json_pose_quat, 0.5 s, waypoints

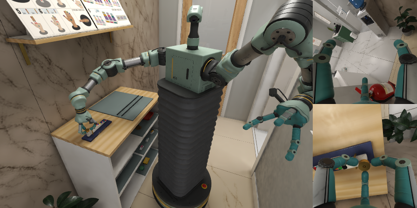R 616 -310 62, 0 -1 -100, 96 -27 1, 34, tips 0 -26 132, 21 12 132, -21 13 133. L 250 524 392, 90 -13 -41, -26 -92 -30, 142, tips 0 82 147, 71 -41 147, -71 -41 147. Base. Camera 761 601 732, -53 -68 -51, -78 63 -1
{"right": {"position": [0.616, -0.310, 0.062], "rotation": [0.004, 0.798, 0.602, 0.000], "gripper": 0.034, "thumb": [0.000, -0.026, 0.132], "index": [0.021, 0.012, 0.132], "middle": [-0.021, 0.013, 0.133]}, "left": {"position": [0.250, 0.524, 0.392], "rotation": [0.053, -0.817, 0.196, -0.540], "gripper": 0.142, "thumb": [0.000, 0.082, 0.147], "index": [0.071, -0.041, 0.147], "middle": [-0.071, -0.041, 0.147]}, "base": [0.000, 0.000, 0.000]}

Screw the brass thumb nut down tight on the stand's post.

{"right": {"position": [0.617, -0.308, 0.058], "rotation": [-0.001, 0.842, 0.539, -0.001], "gripper": 0.022, "thumb": [0.000, -0.022, 0.133], "index": [0.015, 0.009, 0.133], "middle": [-0.016, 0.009, 0.133]}}
